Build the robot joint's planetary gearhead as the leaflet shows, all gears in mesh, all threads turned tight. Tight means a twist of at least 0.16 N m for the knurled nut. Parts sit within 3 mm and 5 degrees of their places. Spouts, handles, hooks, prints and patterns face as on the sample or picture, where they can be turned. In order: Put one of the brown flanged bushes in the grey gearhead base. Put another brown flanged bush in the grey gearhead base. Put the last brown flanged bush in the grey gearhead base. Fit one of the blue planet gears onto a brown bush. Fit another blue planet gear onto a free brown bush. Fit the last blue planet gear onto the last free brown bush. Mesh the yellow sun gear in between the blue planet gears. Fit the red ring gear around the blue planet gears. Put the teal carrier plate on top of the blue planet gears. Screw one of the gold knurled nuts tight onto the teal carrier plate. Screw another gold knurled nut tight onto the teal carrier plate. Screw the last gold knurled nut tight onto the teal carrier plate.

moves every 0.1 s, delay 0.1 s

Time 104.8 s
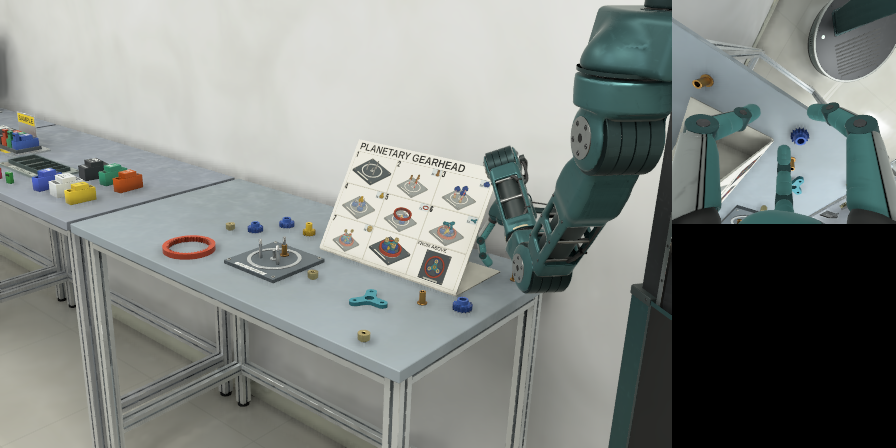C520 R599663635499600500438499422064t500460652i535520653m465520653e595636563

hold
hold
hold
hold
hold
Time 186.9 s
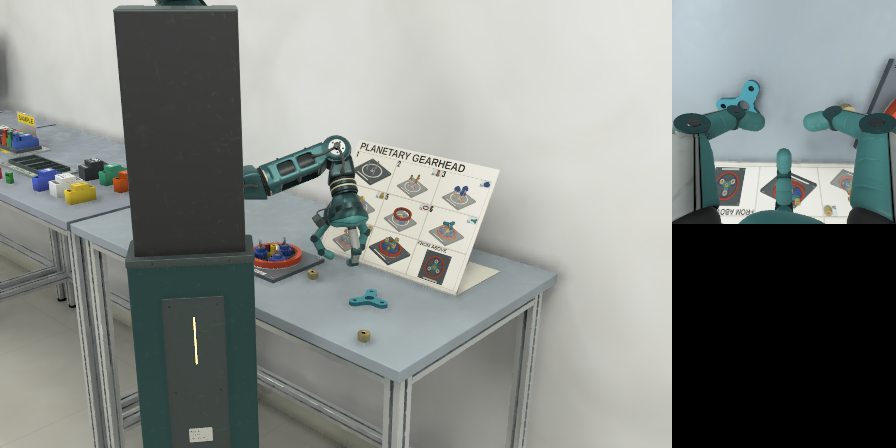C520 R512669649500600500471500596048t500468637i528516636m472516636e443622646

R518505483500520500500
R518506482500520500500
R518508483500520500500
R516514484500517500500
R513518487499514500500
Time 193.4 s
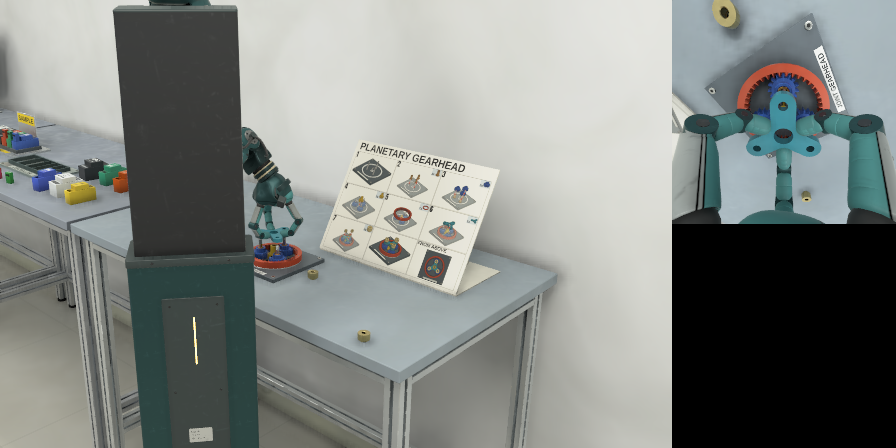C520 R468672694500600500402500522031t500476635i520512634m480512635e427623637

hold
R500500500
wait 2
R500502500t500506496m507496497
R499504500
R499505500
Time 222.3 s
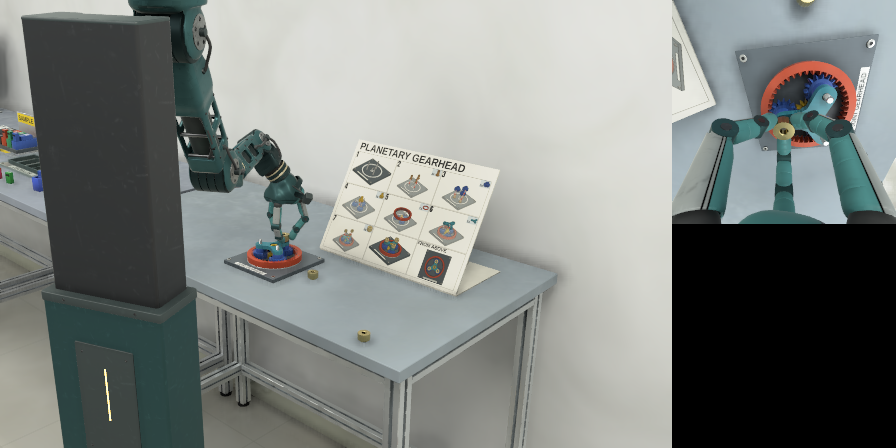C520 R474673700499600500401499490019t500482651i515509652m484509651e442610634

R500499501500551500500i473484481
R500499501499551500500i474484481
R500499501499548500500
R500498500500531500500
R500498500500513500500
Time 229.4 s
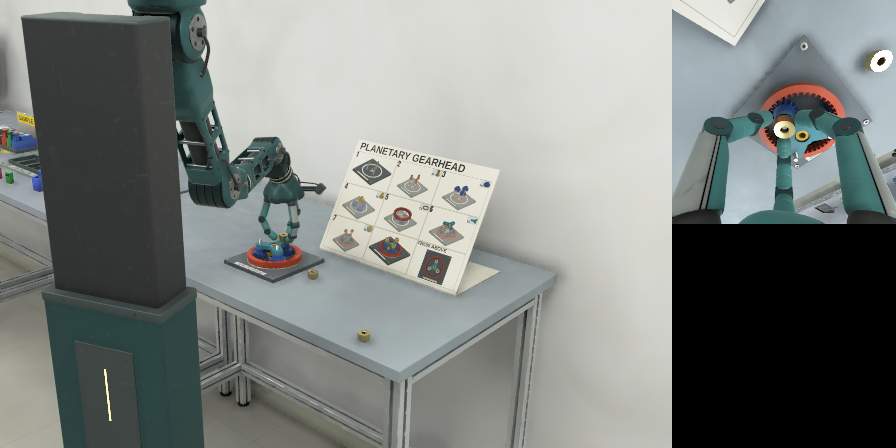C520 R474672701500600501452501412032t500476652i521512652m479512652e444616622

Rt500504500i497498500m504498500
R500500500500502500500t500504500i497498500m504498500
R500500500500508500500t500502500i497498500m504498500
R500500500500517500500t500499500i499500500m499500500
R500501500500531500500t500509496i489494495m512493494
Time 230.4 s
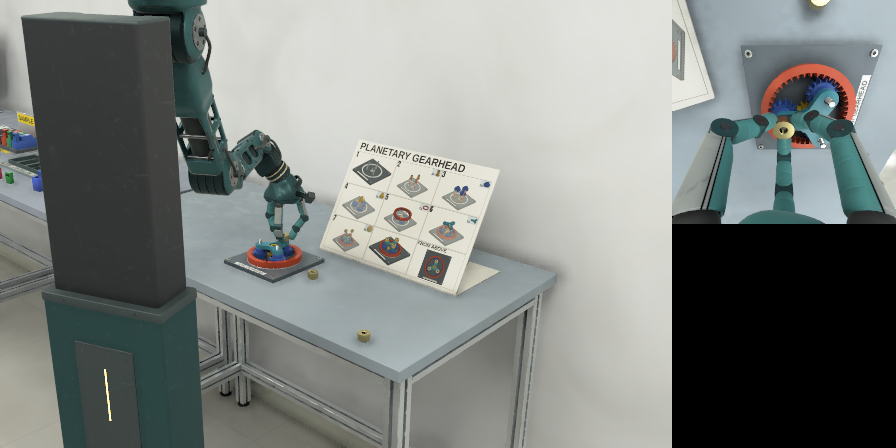C520 R474673700500600500402500479020t500481651i515509651m484509651e442612631

R500499501500553500500t500525486i472484480m530482478
R501499501500553500500i473484481m530482478
R500499501500552500500m529482478
R500499500500549500500i473484480
R500499500499533500500
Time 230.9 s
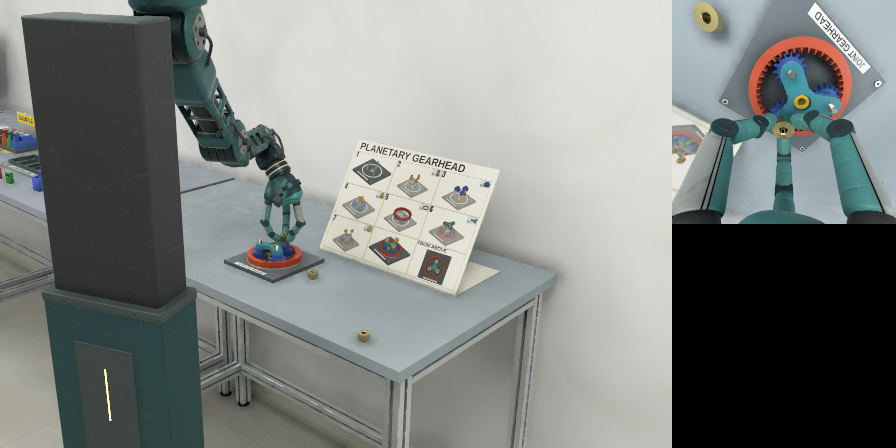C520 R474673700500600501423500564019t500482651i515509651m485509651e445599647

R501499500500515500500
hold
hold
Rt500519490i479488487m523486485
R501499500t500507497i492495496m509495496
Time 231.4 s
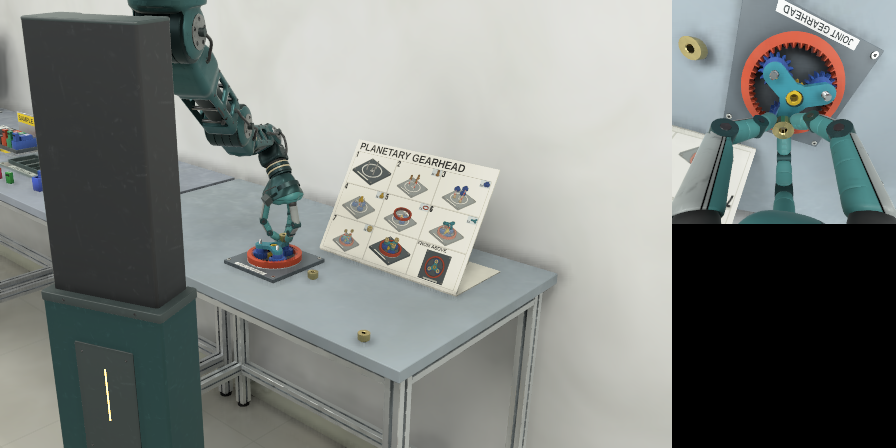C520 R473673700501600500438500578019t500482652i515508651m484509651e448592654

R501499500500500501500t500499500i501500500m499500500
Rt500499500
R500499500t500498500i501500500m499501500
R500498500500499500500t500498499i501500499m499501499
R500495500500493500500t500494500i504502500m495503500
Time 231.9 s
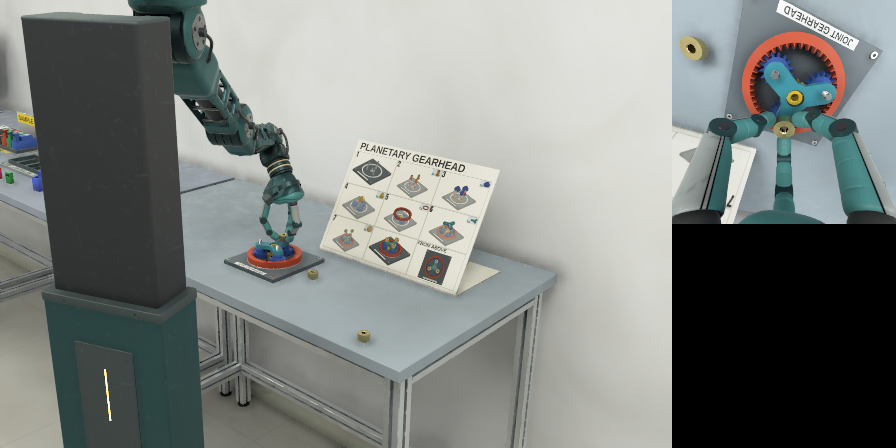C520 R474672700500600500438500578024t500480652i517510652m482510652e448592654

R500491500500485500500t500488500i511506500m490506500
R499487500500481500500t500484501i517510501m486508501
R500485498500481500500t500482501i518510501m484509501
R503488492500487500500t500487500m487507500
R507492484500493500500t500492500
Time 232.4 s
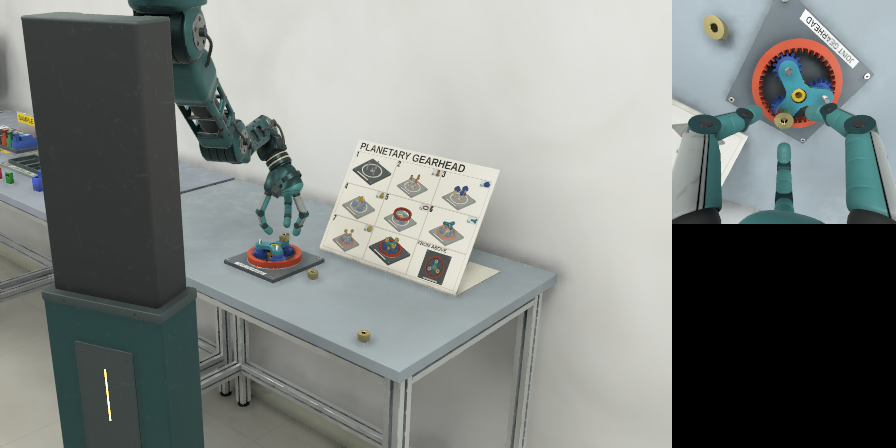C520 R474666700500600500419500559063t500460653i535520652m467519653e446599647

R514496470500496500500
R520498457500496500500
R523499449500495500500
R523499448500494500500
R524500448500494499500
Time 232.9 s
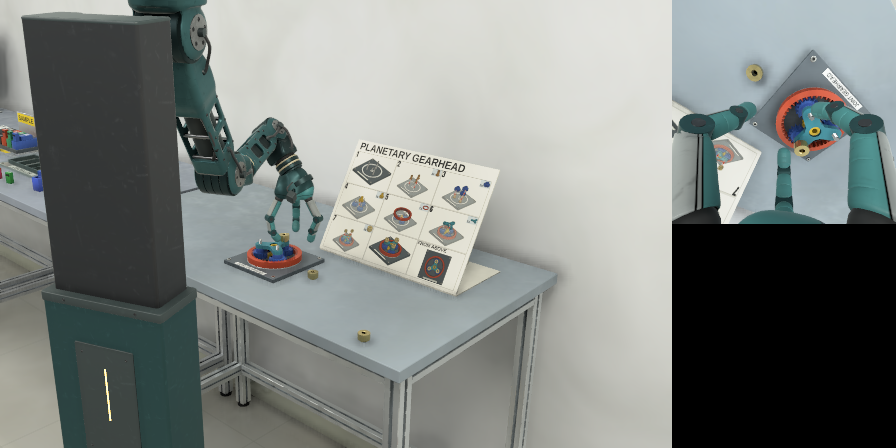C520 R482665681499600500414499551074t500455652i539522652m461523652e446612630

R523502449500495499500
R523502449500495500500
R523502449500494500500
R524503448499494499500
R523503449499495499500
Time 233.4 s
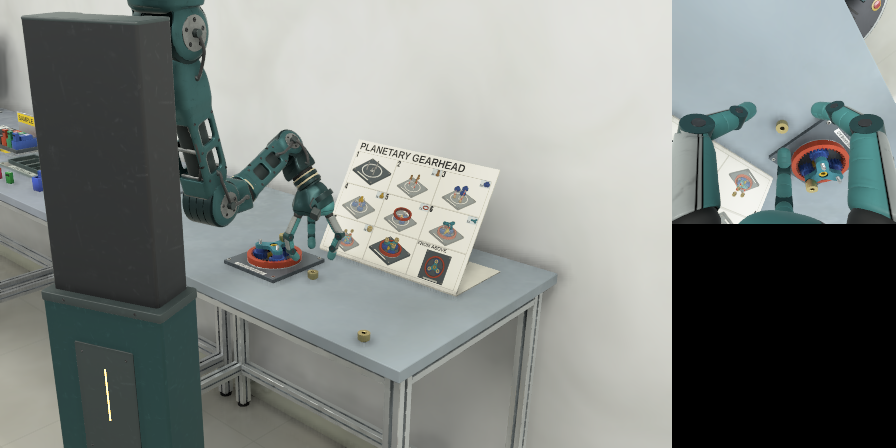C520 R494665654499600501409499542074t500455652i539522652m461523652e444620608

R523504449500495500500
R523504449500494500500
R523505449500494499500
R523506449499494499500
R523507448499495499500
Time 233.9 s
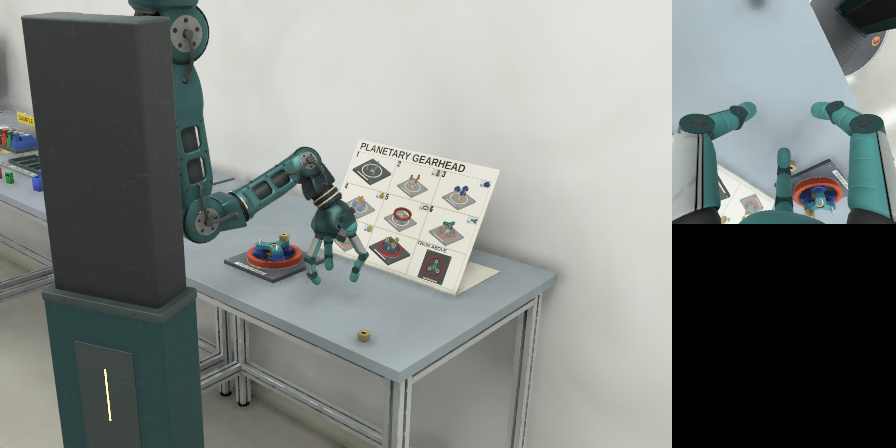C520 R505668627500600501406499533074t500455652i539522652m461523652e438623594

R523508448499495499500
R523509449500495499500
R522511451500494500500
R519515458499495500500
R515518468499496499500
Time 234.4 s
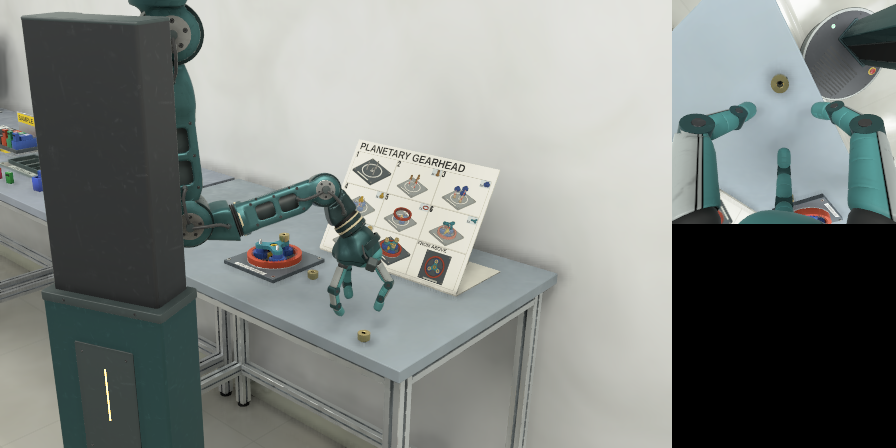C520 R516672601499600501403499523074t500455652i539522652m461523652e435623590

R508517482
R503511493
R501505499
R500502500
R500501500
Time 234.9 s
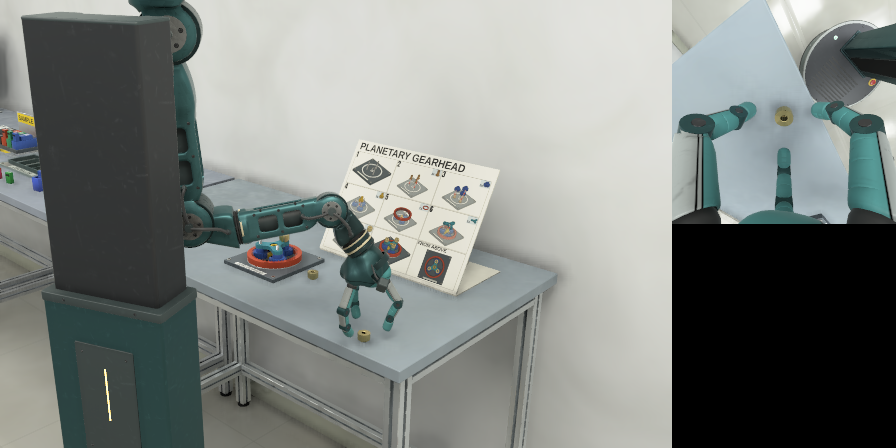C520 R519679594500600500402500521074t500455652i539522652m461523652e436623590

hold
hold
hold
R500507500t500505500i495497500m505497500
R500513499t500511500i490494500m510494500
R500515499t500512500i490494500m510494500
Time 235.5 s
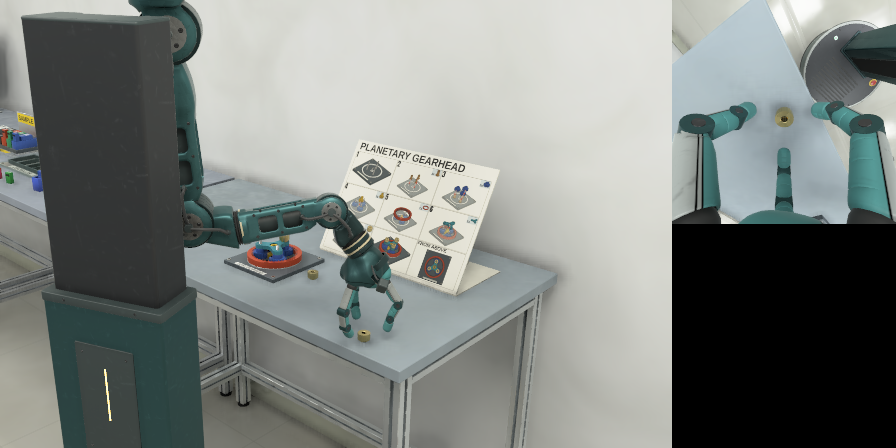C520 R519680594500600500402500521072t500455652i538522652m462522652e436623590

R500512499t500512500i490494500m510494500
R500507500t500512500i490494500m510494500
Rt500512500i490494500m510494500
Rt500511500i489494500m510494500
Rt500502499i497498499m503498499
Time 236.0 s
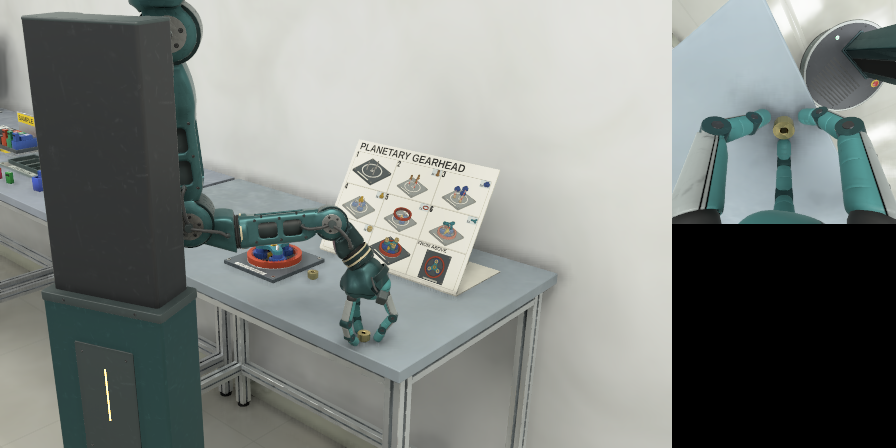C520 R519685594500600500402500521035t500475652i523513653m477513653e436623590

Rt500506498i492495497m508495497
Rt500503500i497498500m503498500
Rt500504499i495497498m505497498
R500496500t500507497i490494495m509495495
R500488500t500510495i486492492m514492492
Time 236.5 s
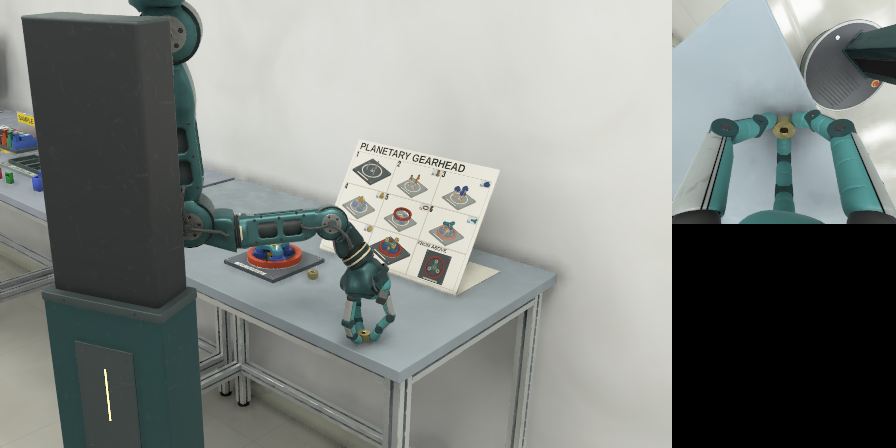C520 R519685594500600500402500521023t500481652i517510653m482510652e436623590

R499476502500499500500m513493493
R495462508500497500500m512493494
R489456517500493500500i488493494
R482462529500488500500
R475475540500484501500
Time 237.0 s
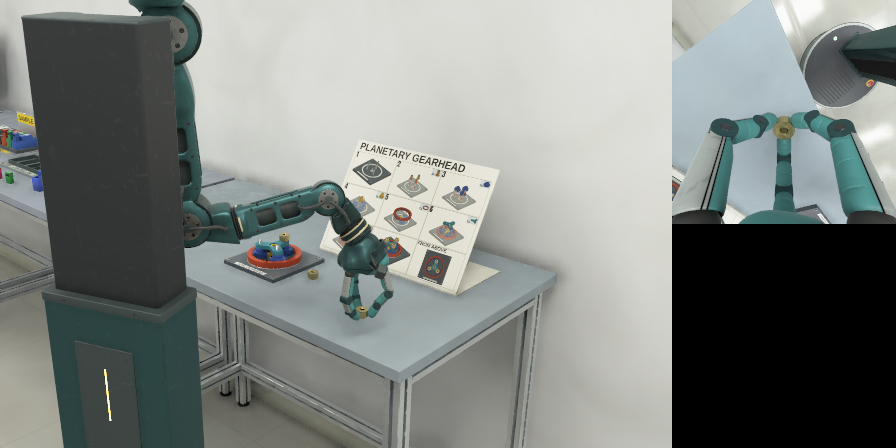C520 R517671597501600500401501517021t500482652i516509652m484510651e435623590

R471488547500482501500
R470497549500481501500
R470500550501480500500
R469501550501480500500
R469501550501481500500
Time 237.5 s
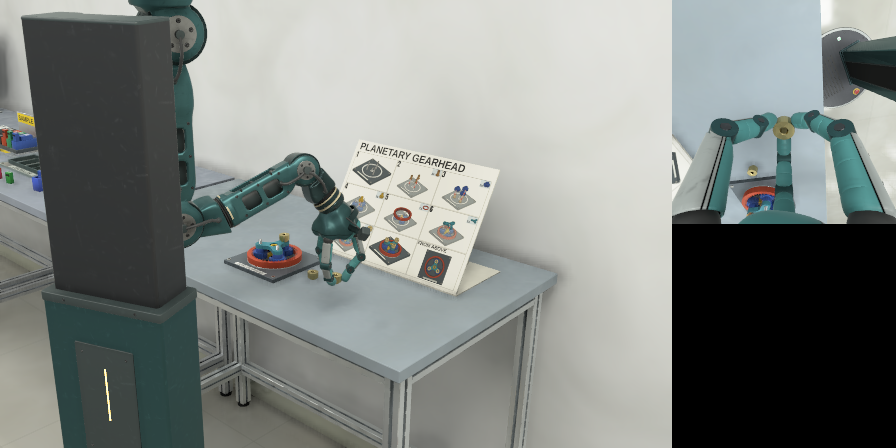C520 R505664618500600499401500489021t500482652i516509652m484510651e429623588

R469501551500481501500
R470500551501480501500
R470500551501480501500
R470501551501480501500
R470501551501480501500
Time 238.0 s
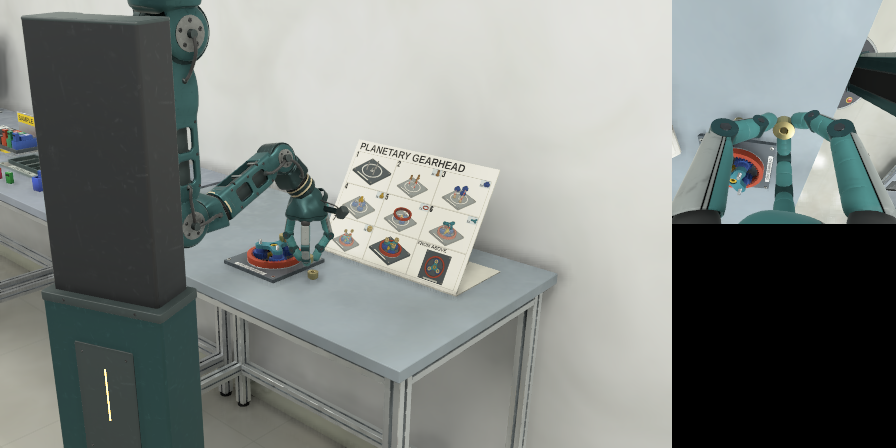C520 R488664646501600500412500452021t500482652i516509652m484510651e432623589

R470500551501480500500
R469500551501481500500
R469500550500481501500
R470500550500481501500
R470500550501480500500
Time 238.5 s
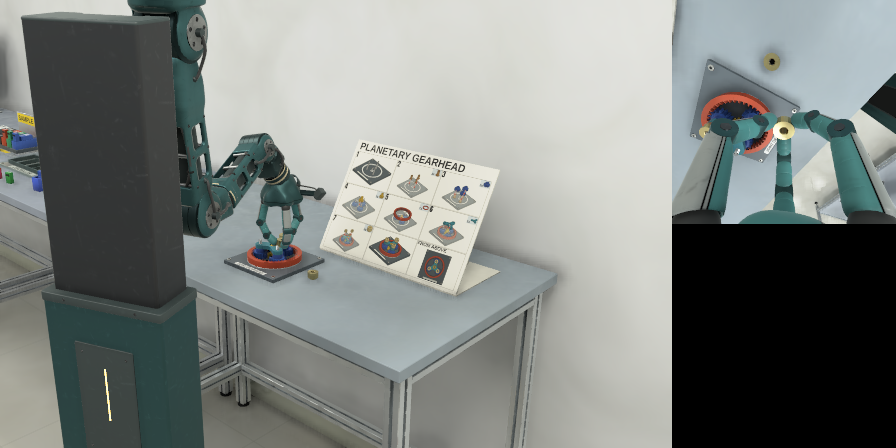C520 R474664670501600500431500427021t500482652i516509652m484510651e437622600

R471502547501481500500
R475505541501484501500
R481508531501488501500
R490508516
R497507504501498500500
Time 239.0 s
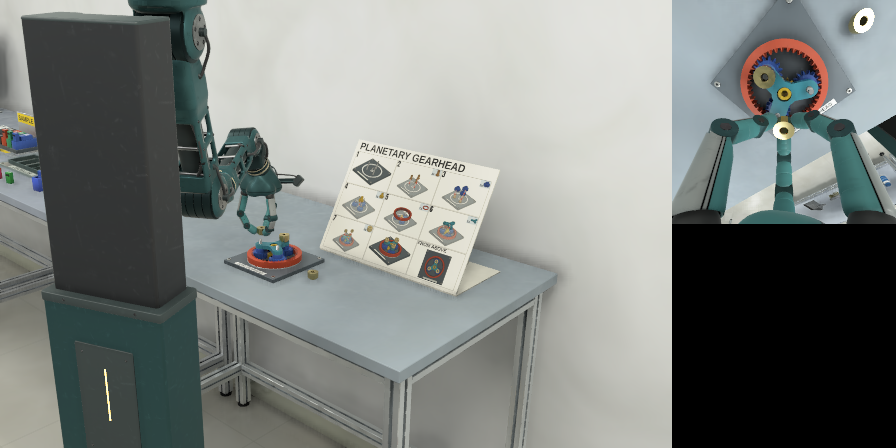C520 R460666695500600500460500409021t500482652i516509652m484510651e438619615

R501504499
hold
hold
hold
hold
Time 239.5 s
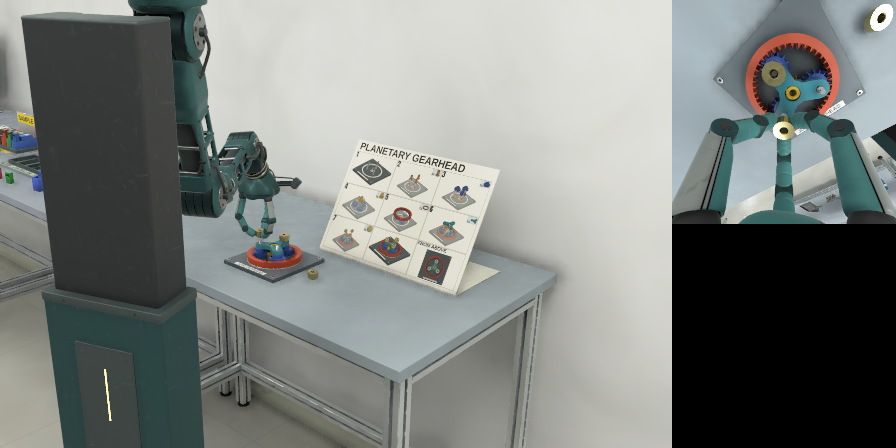C520 R459668696500600500461500408021t500482652i516509652m484510651e438619615

R500502500
R501503499
R501504499
R500505500
R500506500
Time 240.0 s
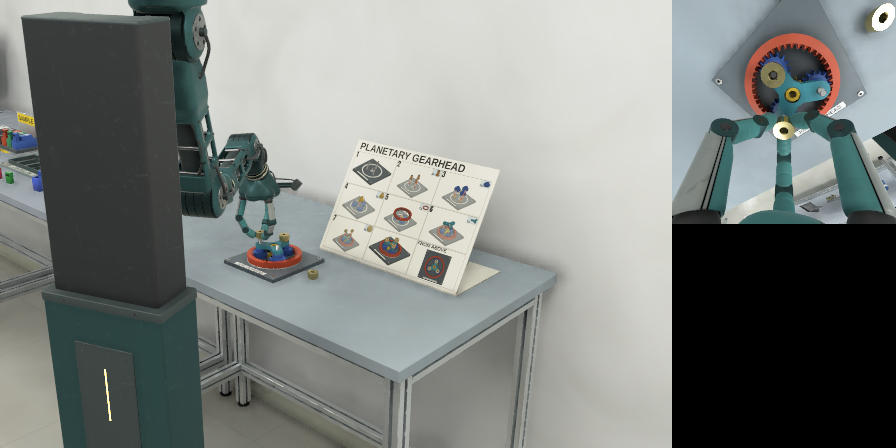C520 R459669696500600500461500408021t500482652i516509652m484510651e438619615

R500506500
R500504500
R500503500500501500500
R500502500500505500500
R500502499499512500500
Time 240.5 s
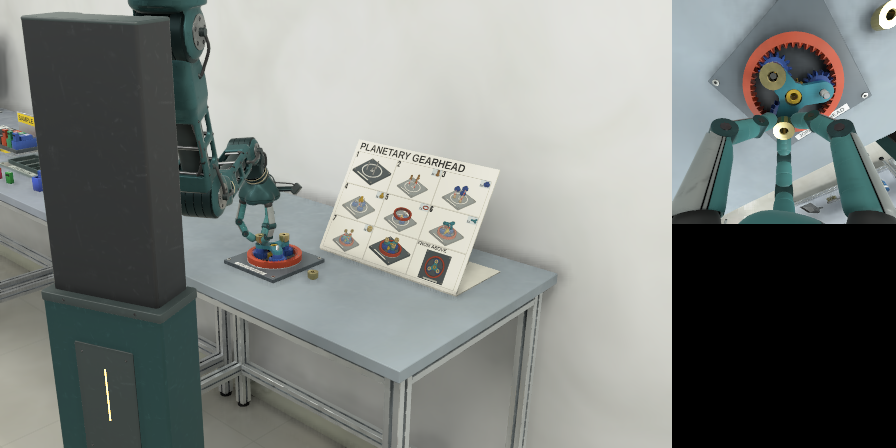C520 R459672696500600501461501408020t500482651i516509651m483510651e438619615

R500502499499529500500
R500502499499545500500
R500502499500555500500
R500501500500554500500
R500501500500535500500
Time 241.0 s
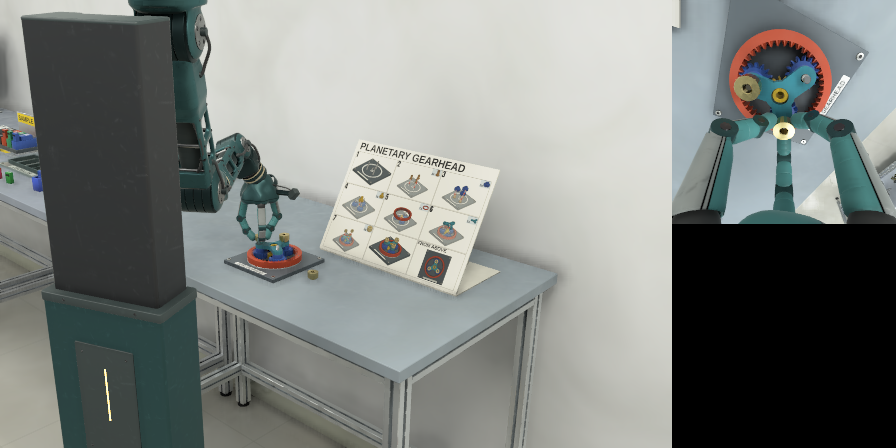C520 R459672696500600500418500443020t500482651i516509651m483510651e437617620

R500501500499514499500
hold
R500501500500501500500
hold
hold
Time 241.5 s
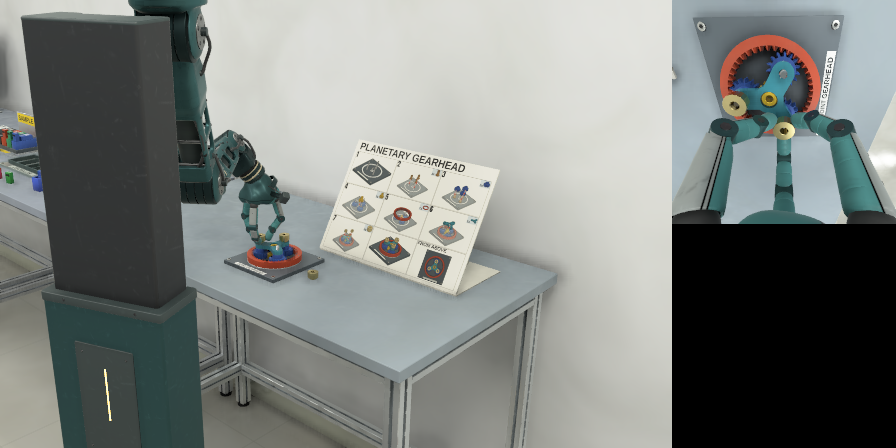C520 R459672696501600500404501471020t500482651i516509651m483510651e436615625

Rt500507497i490495495m509495496
Rt500502499i497498499m503498499
R500501500499499500500t500499500i501500500m499500500
R500501500499498500500t500499500i501501500m499501500
R498501499500494500500t500498500i502501500m499501500
R495500497500489500500t500498500i502501500m498501500
R492498496500486500500t500494500i506503500m495503500
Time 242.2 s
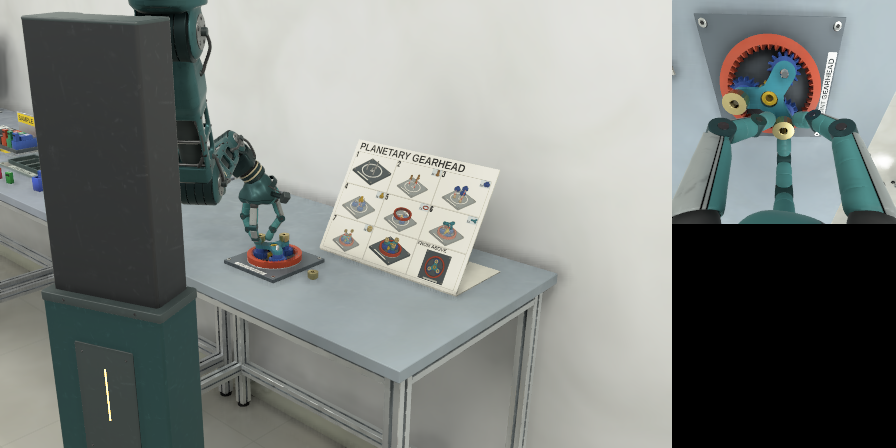C520 R459672696500600500405500468025t500479652i517510652m482510652e436616624

R491497494500486501500t500490500i508505500m492504500
R492498488500491501500t500491500m493504501
R493499483i505503501
R493500481
R491500484t500504499
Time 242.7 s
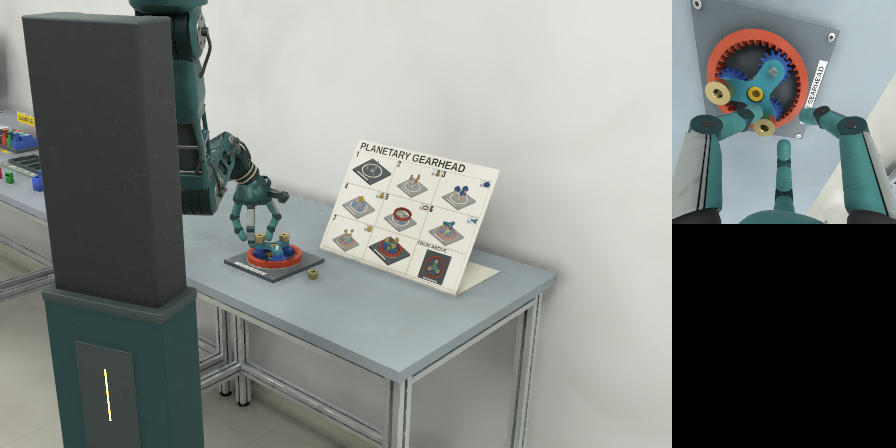C520 R455671690500600500412500452049t500462653i526515652m474515652e435619617

R489500490500500500500t500506498
R488500496t500506499
R490500504t500505499
R492500510t500503500
R495500515
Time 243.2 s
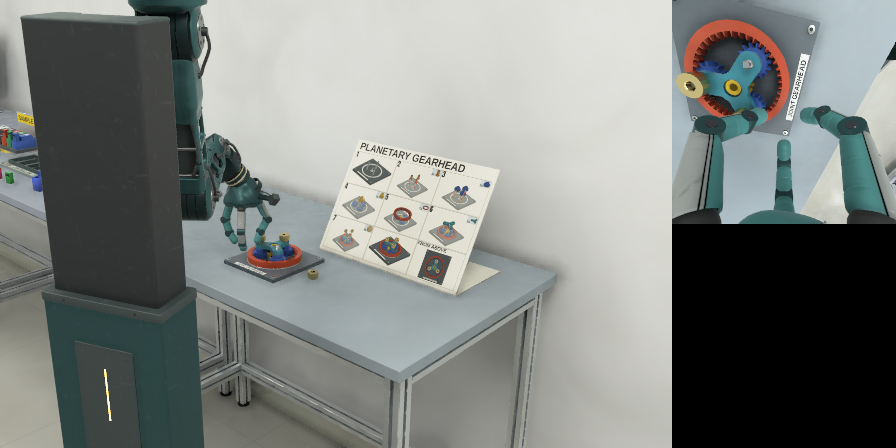C520 R450671687500600500412500452044t500470651i527515653m474515653e433620613

R498500519
R502500521t500494502
R506501521t500490503
R510501517t500488504
R513501511t500486505
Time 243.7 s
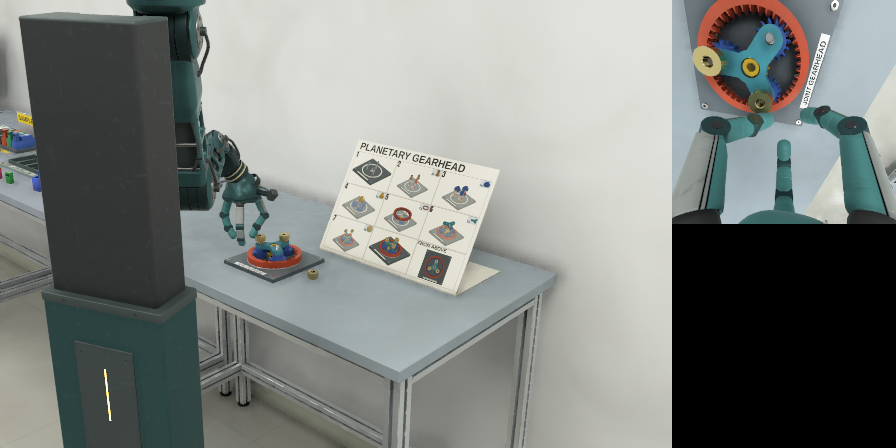C520 R449671695500600500412500452039t500477649i527515653m474515653e433617620

R513501503t500490503
R511500497t500497501
R507499492t500503499
R505499488t500505499
R502500485t500504499
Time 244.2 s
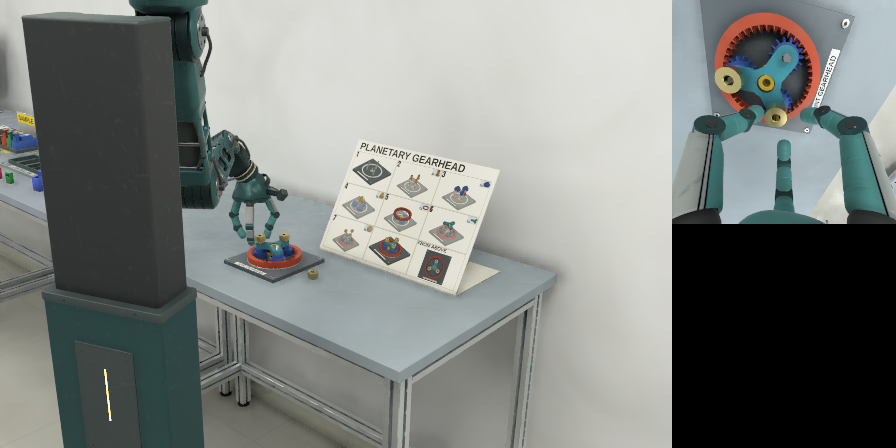C520 R455671695500600500412500452048t500465654i527515653m474515653e435617622

R499501482t500504499
R495501482t500507498
R491501484t500509498
R488501489t500510497
R487500496t500508498
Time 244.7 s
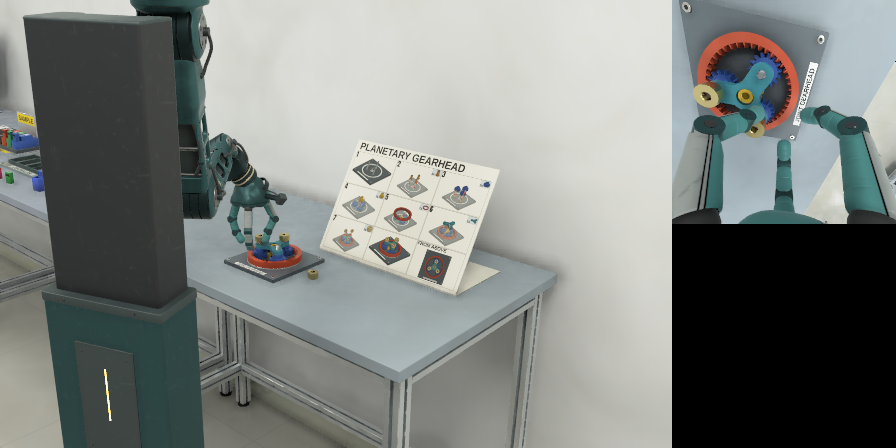C520 R454671687500600500412500453046t500467653i527515653m474515653e434619614

R489500503t500505498
R492501509t500499500
R496501513t500497501
R498500516t500494502
R502500519t500491503
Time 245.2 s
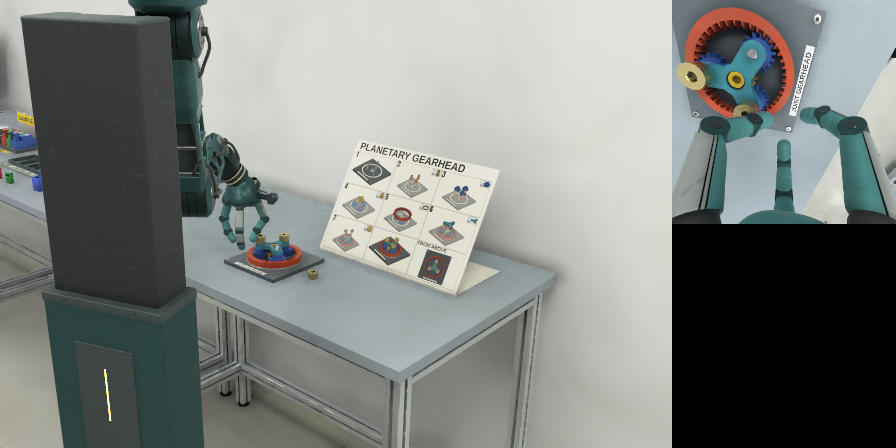C520 R449671689500600500412500452040t500476650i527515653m474515653e433619615

R506501520t500488504
R510501517t500486505
R513502511t500484505
R514502503t500488503
R511499498t500499500
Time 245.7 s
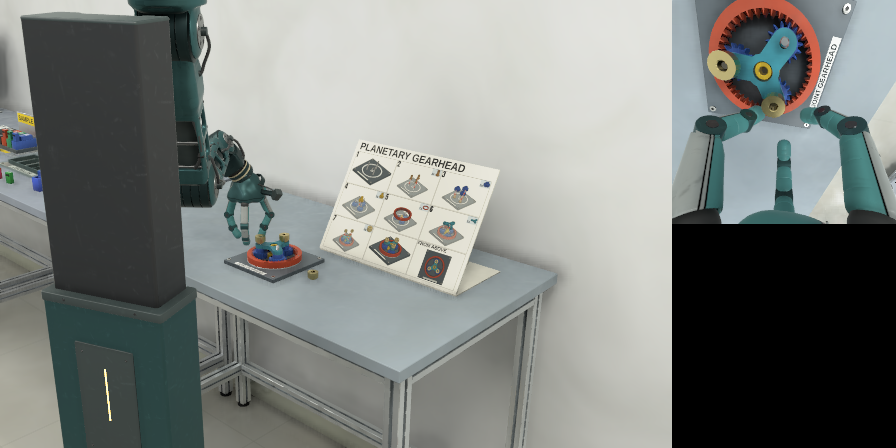C520 R452672698500600500412500452048t500464654i527515653m474515653e434616623

R506499492t500505498
R503500488t500507498
R502501484
R500501482t500505499
R496501481
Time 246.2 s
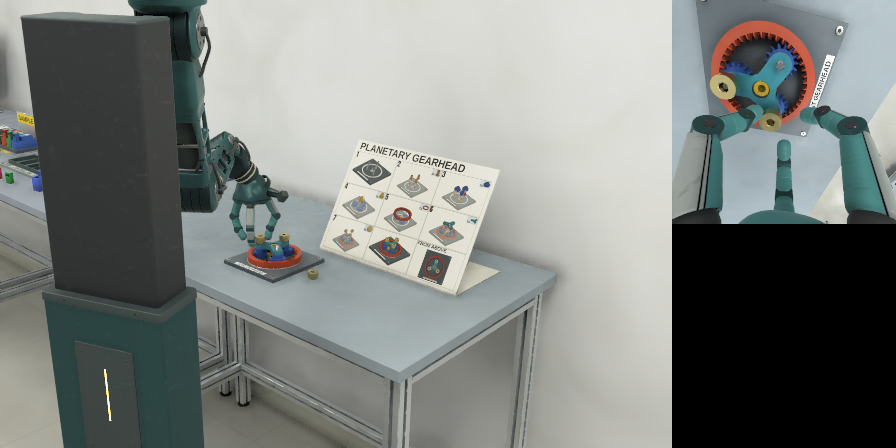C520 R455671693500600500412500452049t500463654i527515653m474515653e435618619

R491500484t500509498
R487500489t500510498
R487500496t500509498
R489500503
R492501508t500499500
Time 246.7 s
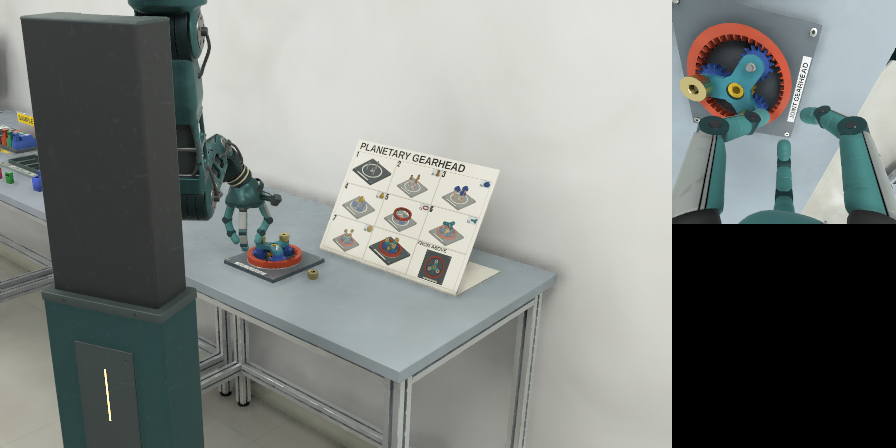C520 R451671687500600500412500452043t500472652i527515653m474515653e434620613

R496501513t500496501
R498500516t500494501
R502500519t500491503
R506501520t500488503
R510501518t500486504
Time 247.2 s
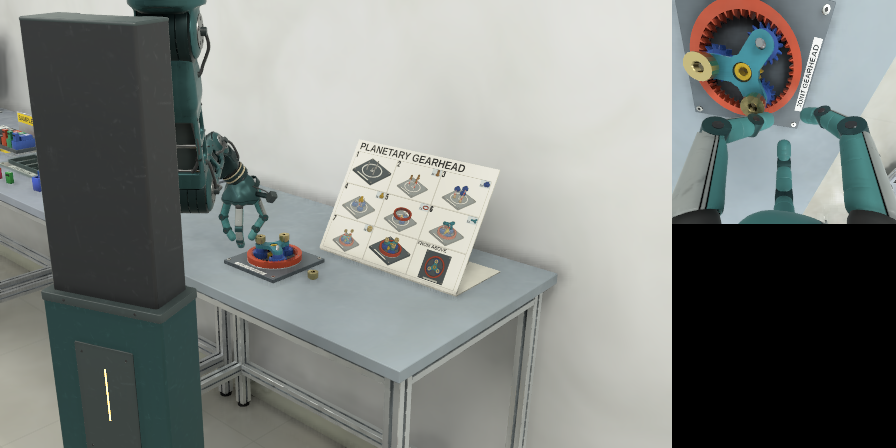C520 R449671693500600500412500452039t500478650i527515653m474515653e433618619

R513502511t500484504
R514501503t500489503
R510499498t500501500
R504499497t500505499
Rt500506499
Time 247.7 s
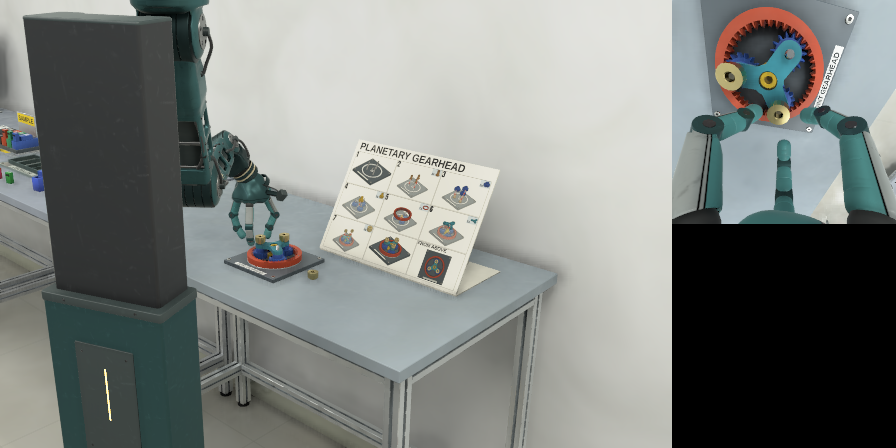C520 R454672697500600500412500452049t500463654i527515653m474515653e435616623

R500500501t500504499
hold
hold
hold
R502500494
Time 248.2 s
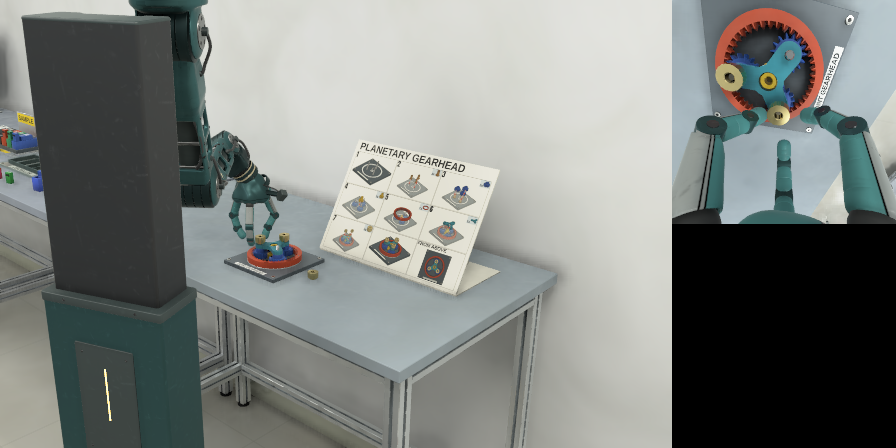C520 R454672697500600500412500452045t500468653i527515653m474515653e435616623

R503500488
R502500483
R499501481
R495501481t500506499
R491501483t500508498
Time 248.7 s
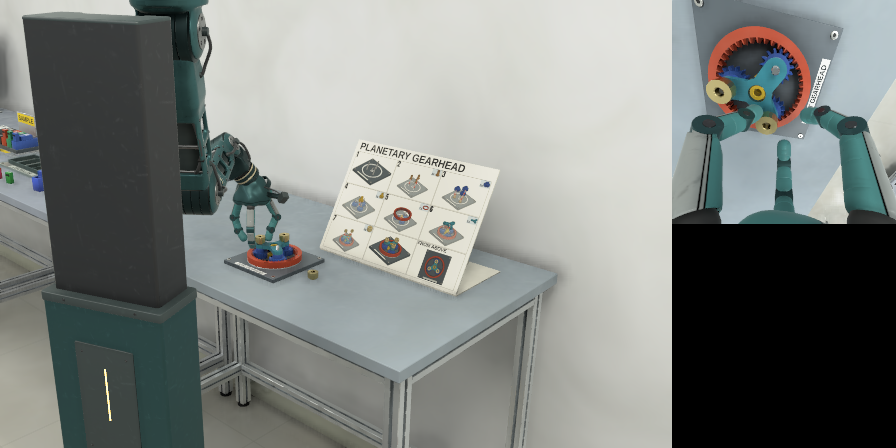C520 R456671691500600500412500452049t500463654i527515653m474515653e435618617

R488501489t500509498
R487501496t500509498
R489500503
R491500508
R489500512t500498501
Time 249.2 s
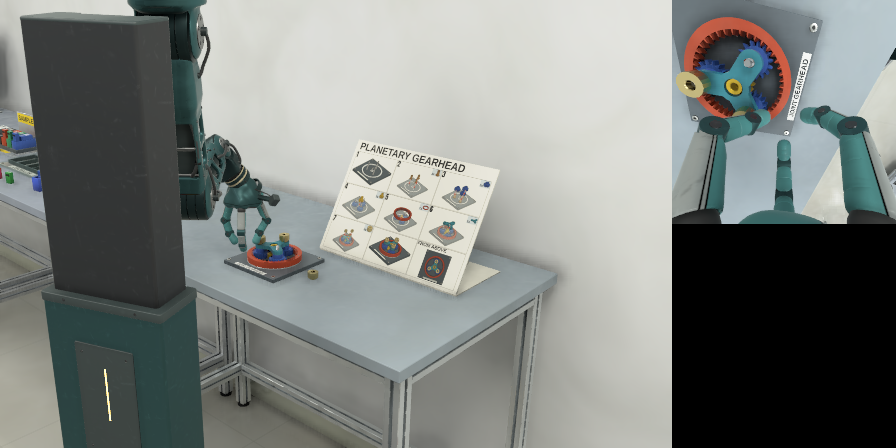C520 R450672688500600500412500452042t500473651i527515653m474515653e433620613

R487500515t500495501
R494500519t500494501
R504501521
R514501517
R519500511
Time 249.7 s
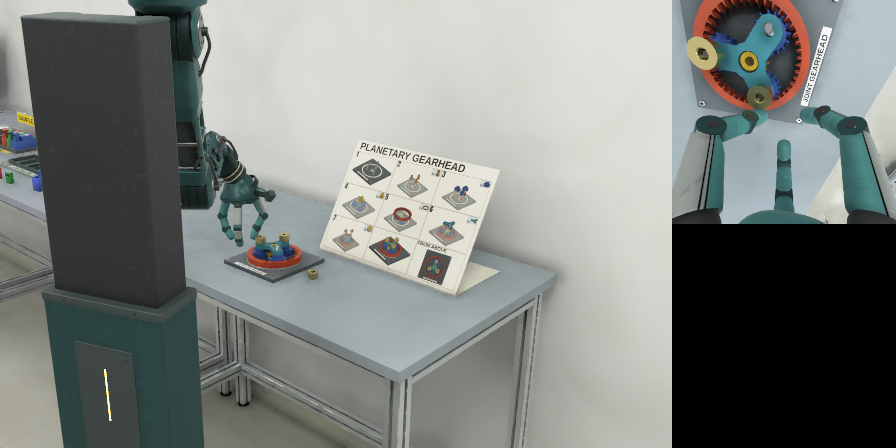C520 R448672697500600500412500452045t500469652i527515653m474515653e432617621

R515499504
hold
hold
hold
hold
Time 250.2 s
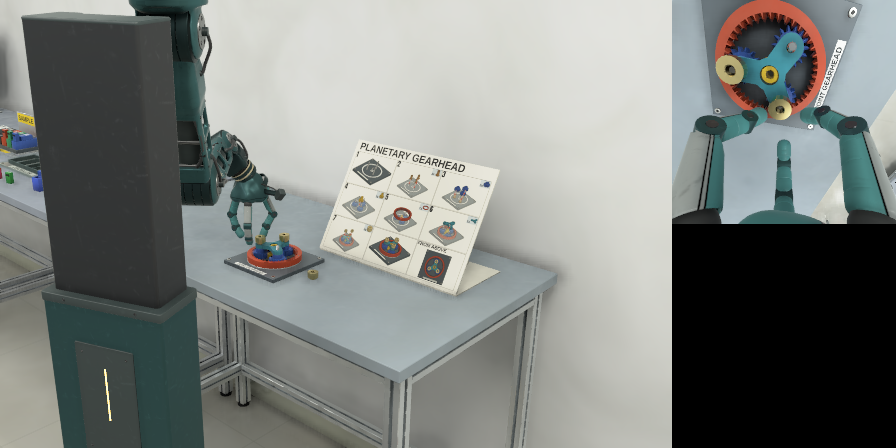C520 R453671698500600500412500452045t500468652i527515653m474515653e434616624

hold
R507501498500492500500t500505500i495497500m505497500
R513502495500484500500t500510500i490494500m510494500
R516502494500480500500t500511500i489494500m511494500
R514501495500477500500t500506500i498499499m502499499
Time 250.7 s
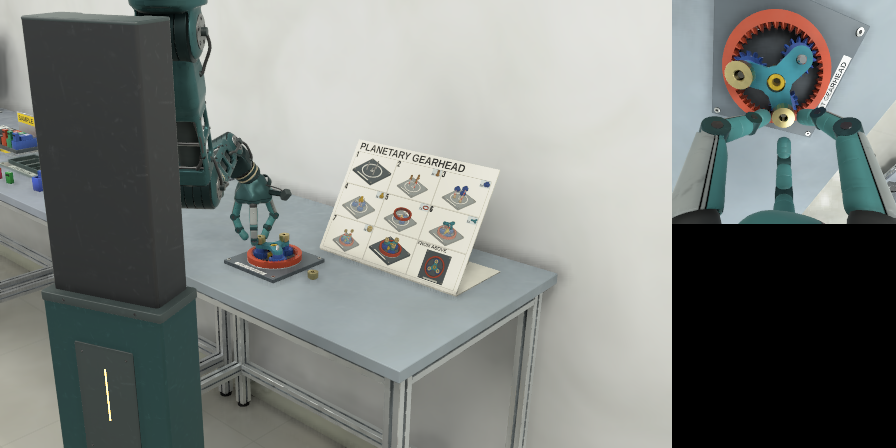C520 R456672697500600500420500440032t500475652i521512653m479512653e435617622

R509501497500466500500t500506497i491495495m508495495
R504501499500457500500t500513493i480488488m518490489
R501500500501468500500t500524487i469482479m530483480
R501499500501488500500t500524487i470482479m529483480
R501499501501503500500
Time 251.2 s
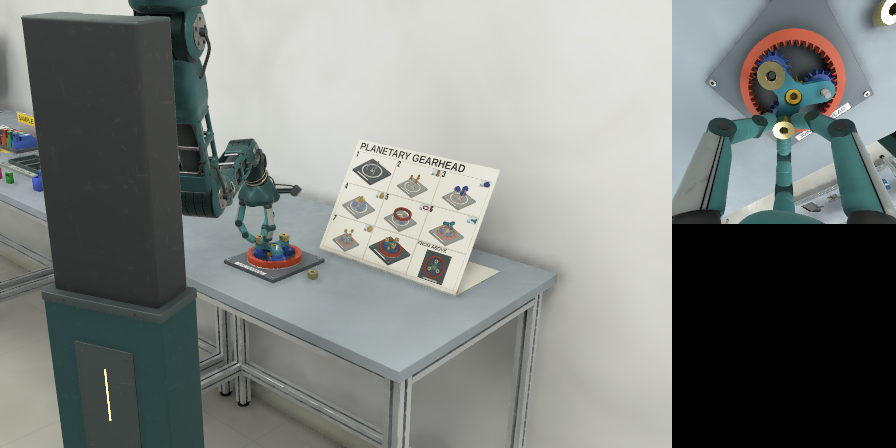C520 R459673696500600500461500408019t500481651i516509651m485508650e438619615

R501499501500512500500t500518491i477486486m523487486
R500499500500529500500t500516492i477487487m522487487
R500500500499545500500t500519491i474485484m525486484
R500500500500553499500t500522488i472483480m527484480
R500500501500555499500t500523487i471483478m529483479
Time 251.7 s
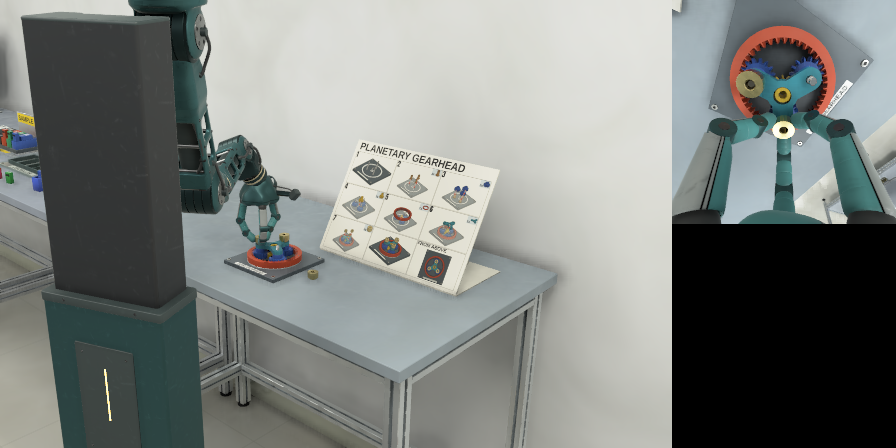C520 R459673696499600500424499435019t500481651i516509651m485508651e437618618

R500500500500555500500
R500500500500555500500
R501500500500555500500
R500499500500555500500
R500499500499555500500
